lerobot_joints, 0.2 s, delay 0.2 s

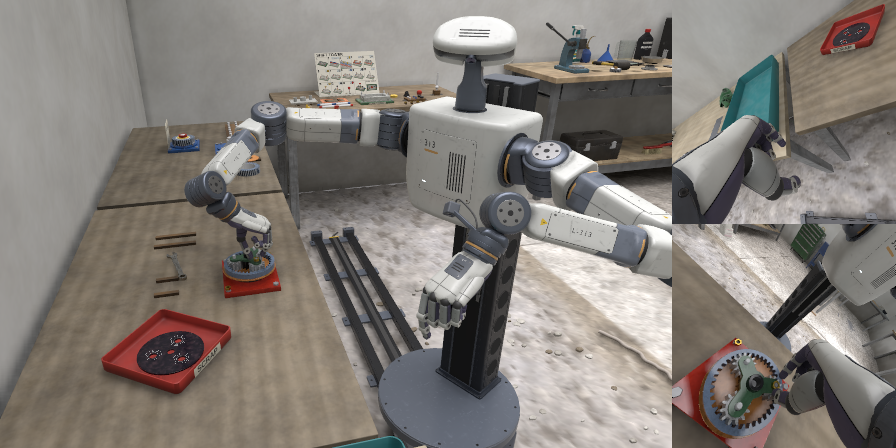R joints 97 42 -111 74 -52 100 49, 510 -277 88, 0 1 -100, -94 34 1, 7, tips 15 31 125, 15 63 126, 7 44 74, -10 40 66, -21 39 59. L joints 63 71 -54 126 65 -75 42, 495 276 163, 0 0 -100, -99 17 0, 32, tips 15 -14 124, 15 -79 126, 6 -43 74, -9 -40 66, -21 -39 60. Torso joints 612. Base. Camera 1109 682 705, -61 -67 -44, -74 67 -1
{"right_j1.pos": 96.8, "right_j2.pos": 42.0, "right_j3.pos": -110.7, "right_j4.pos": 74.0, "right_j5.pos": -52.0, "right_j6.pos": 100.4, "right_j7.pos": 48.9, "right_grip.pos": 8, "right_thumb_x.pos": 14.9, "right_thumb_y.pos": 31.0, "right_thumb_z.pos": 124.6, "right_index_x.pos": 15.2, "right_index_y.pos": 62.7, "right_index_z.pos": 125.8, "right_middle_x.pos": 6.7, "right_middle_y.pos": 43.7, "right_middle_z.pos": 74.0, "right_ring_x.pos": -9.7, "right_ring_y.pos": 40.3, "right_ring_z.pos": 66.3, "right_little_x.pos": -21.1, "right_little_y.pos": 39.1, "right_little_z.pos": 59.5, "left_j1.pos": 63.1, "left_j2.pos": 71.3, "left_j3.pos": -54.4, "left_j4.pos": 125.9, "left_j5.pos": 64.5, "left_j6.pos": -75.1, "left_j7.pos": 42.4, "left_grip.pos": 33, "left_thumb_x.pos": 14.6, "left_thumb_y.pos": -14.3, "left_thumb_z.pos": 124.4, "left_index_x.pos": 15.0, "left_index_y.pos": -79.2, "left_index_z.pos": 125.6, "left_middle_x.pos": 6.0, "left_middle_y.pos": -43.2, "left_middle_z.pos": 74.0, "left_ring_x.pos": -9.5, "left_ring_y.pos": -40.2, "left_ring_z.pos": 65.8, "left_little_x.pos": -21.1, "left_little_y.pos": -38.9, "left_little_z.pos": 59.8, "t1.pos": 612.1, "forward.pos": 0.0, "left.pos": 0.0, "turn_left.pos": 0.0}

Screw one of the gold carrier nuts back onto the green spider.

{"right_j1.pos": 102.1, "right_j2.pos": 34.5, "right_j3.pos": -117.8, "right_j4.pos": 82.9, "right_j5.pos": -70.8, "right_j6.pos": 107.6, "right_j7.pos": 9.7, "right_grip.pos": 8, "right_thumb_x.pos": 14.8, "right_thumb_y.pos": 30.2, "right_thumb_z.pos": 124.4, "right_index_x.pos": 15.1, "right_index_y.pos": 62.5, "right_index_z.pos": 125.8, "right_middle_x.pos": 6.7, "right_middle_y.pos": 43.7, "right_middle_z.pos": 74.1, "right_ring_x.pos": -9.7, "right_ring_y.pos": 40.4, "right_ring_z.pos": 66.3, "right_little_x.pos": -20.8, "right_little_y.pos": 39.0, "right_little_z.pos": 59.5, "left_j1.pos": 63.1, "left_j2.pos": 71.4, "left_j3.pos": -54.4, "left_j4.pos": 125.9, "left_j5.pos": 64.6, "left_j6.pos": -75.0, "left_j7.pos": 42.4, "left_grip.pos": 33, "left_thumb_x.pos": 14.8, "left_thumb_y.pos": -13.8, "left_thumb_z.pos": 124.9, "left_index_x.pos": 15.0, "left_index_y.pos": -79.4, "left_index_z.pos": 125.7, "left_middle_x.pos": 6.0, "left_middle_y.pos": -43.3, "left_middle_z.pos": 74.0, "left_ring_x.pos": -9.5, "left_ring_y.pos": -40.4, "left_ring_z.pos": 65.7, "left_little_x.pos": -20.9, "left_little_y.pos": -38.9, "left_little_z.pos": 59.9, "t1.pos": 611.8, "forward.pos": -0.1, "left.pos": 0.0, "turn_left.pos": 0.0}
